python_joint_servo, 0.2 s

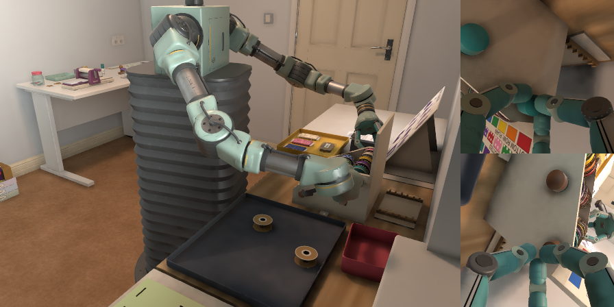R joints 44 41 -38 54 141 -89 -63, 582 -275 130, 21 84 -50, 12 49 86, 4, tips 0 -10 147, 8 6 145, -9 6 145. L joints 57 20 -61 55 121 -60 -95, 653 24 130, 22 -79 -58, 56 59 -58, 11, tips 0 6 141, 17 -5 146, -17 -4 145. Torso joints 410. Base. Camera 540 -1203 594, -28 88 -39, 95 31 1
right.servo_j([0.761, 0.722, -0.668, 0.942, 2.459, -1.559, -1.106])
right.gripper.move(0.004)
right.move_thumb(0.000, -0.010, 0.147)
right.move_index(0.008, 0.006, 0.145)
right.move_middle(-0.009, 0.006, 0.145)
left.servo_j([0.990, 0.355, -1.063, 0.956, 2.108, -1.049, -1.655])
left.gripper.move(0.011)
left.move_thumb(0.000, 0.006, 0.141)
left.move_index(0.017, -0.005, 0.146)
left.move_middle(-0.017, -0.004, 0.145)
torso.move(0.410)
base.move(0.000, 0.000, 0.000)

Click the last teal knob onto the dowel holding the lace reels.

right.servo_j([0.742, 0.785, -0.680, 1.022, 2.440, -1.557, -1.076])
right.gripper.move(0.057)
right.move_thumb(0.000, -0.038, 0.148)
right.move_index(0.032, 0.021, 0.146)
right.move_middle(-0.032, 0.019, 0.147)
left.servo_j([0.990, 0.359, -1.062, 0.957, 2.109, -1.051, -1.655])
left.gripper.move(0.015)
left.move_thumb(0.000, 0.009, 0.141)
left.move_index(0.019, -0.006, 0.146)
left.move_middle(-0.018, -0.004, 0.145)
